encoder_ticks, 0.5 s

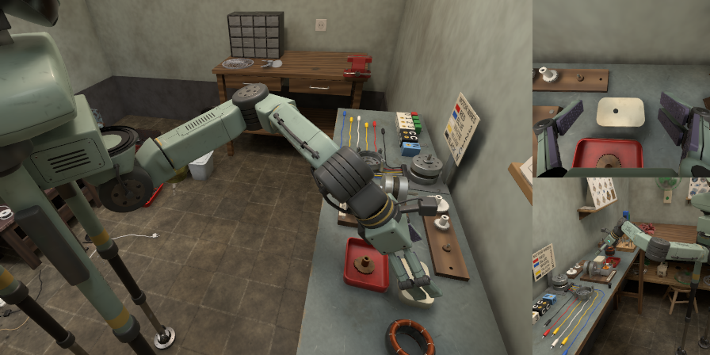R joints -3 103 83 106 -69 -70 119, 637 -493 70, 45 -49 -74, -74 -67 0, 112. Torso joints 570. Base. Camera 243 -603 524, 41 67 -62, 84 -55 -4
2010,3225,2994,3250,1265,1248,3399,112,570,0,0,2048

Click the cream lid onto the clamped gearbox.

2002,3206,3009,3263,1286,1265,3401,112,570,0,0,2048
